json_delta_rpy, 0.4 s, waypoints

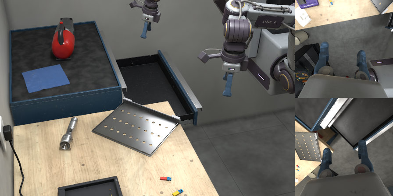R 421 -336 479, 17 -6 -98, -50 -87 -4, 68. L 344 303 600, 3 -1 -100, -42 -91 -1, 72. Base. Camera 843 1209 1275, -22 -78 -58, -96 27 0

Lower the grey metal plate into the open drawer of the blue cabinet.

{"right": {"position": {"x": 85.4, "y": 84.8, "z": -97.5}, "rotation": {"roll": -6.3, "pitch": -13.2, "yaw": -8.4}, "grip": 0.66}, "left": {"position": {"x": 0.0, "y": 0.1, "z": 0.1}, "rotation": {"roll": -0.1, "pitch": 0.0, "yaw": 0.0}}, "base": {"forward": 0.2, "left": 0.0, "turn_left": 0.0}}
